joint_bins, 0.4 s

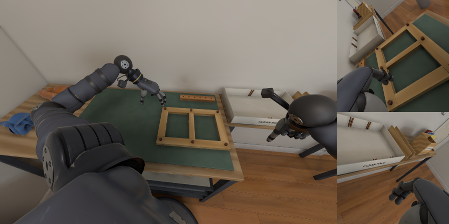R joints 77 22 -71 102 42 -106 85, 568 -63 170, 0 0 -100, 94 -33 0, 57, tips 15 10 124, 24 82 125, 7 83 125, -10 41 66, -22 39 59. L joints -35 68 47 113 101 -78 -41, 376 435 139, 0 0 -100, -67 74 0, 95, tips 15 8 124, 23 -102 125, 6 -103 125, -10 -40 66, -21 -39 60. Torso joints 650. Base. Camera 107 56 561, 49 48 -73, 70 -71 0

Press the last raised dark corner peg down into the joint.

121 125 122 142 125 145 112 152 128 128 128 128 128 128 128 128 128 128 128 128 128 128 128 129 144 97 124 128 159 124 161 128 119 128 128 136 128 128 137 128 128 128 128 128 128 128 128 128 128 128
